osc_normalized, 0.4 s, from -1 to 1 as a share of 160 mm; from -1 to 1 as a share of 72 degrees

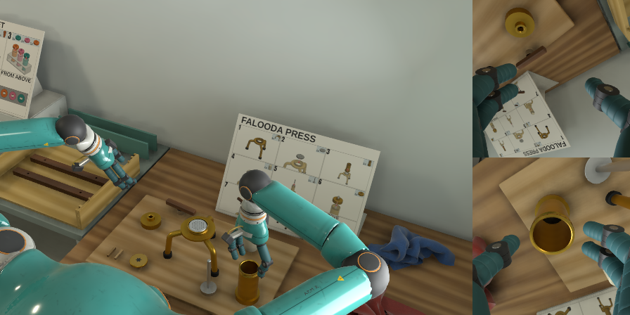R 421 -138 137, -1 -1 -100, 42 91 -1, 65, tips 0 -42 146, 12 40 147, -12 40 147. L 510 276 204, 54 -20 -81, 64 73 25, 70, tips 0 44 145, 12 -43 147, -12 -43 147. Base. Camera -485 -483 1160, 74 32 -59, 43 -90 4

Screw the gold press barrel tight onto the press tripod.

[-0.002, -0.003, -0.156, 0.000, 0.000, 0.000, 0.37, 0.000, 0.066, -0.010, 0.000, -0.054, -0.005, 0.000, -0.054, -0.005, 0.000, 0.000, 0.000, 0.000, 0.000, 0.000, -0.11, 0.000, 0.000, 0.000, 0.000, 0.000, 0.000, 0.000, 0.000, 0.000, 0.000, 0.000, 0.000]
